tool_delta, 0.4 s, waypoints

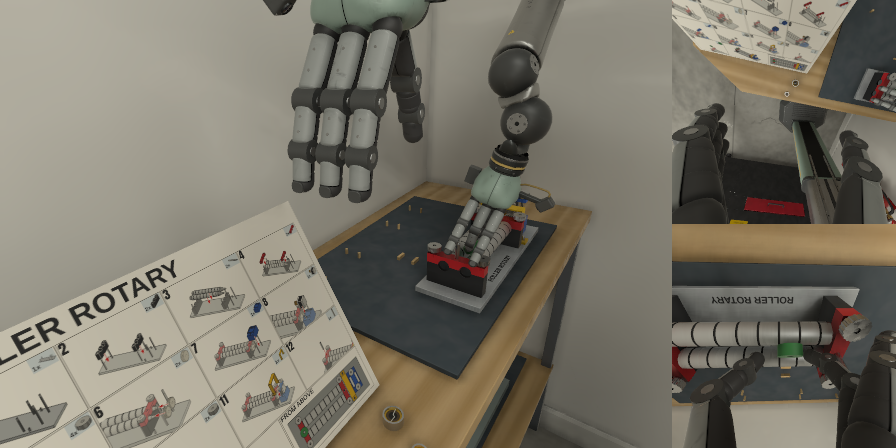R 249 371 693, -22 97 13, -55 -1 -84, 45, tips 0 -32 145, 23 100 131, 0 30 147, -23 102 129. L 29 84 324, 0 100 1, 53 -1 85, 126, tips 0 76 145, 23 -74 147, 0 -74 147, -23 -74 147. Base. Camera 473, -3 43 90, 100 6 0

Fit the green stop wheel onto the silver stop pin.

R494506504492555501497t500501500i500503497m500498500r500500499 L500500500t500500500i500500501m500500500r500500500
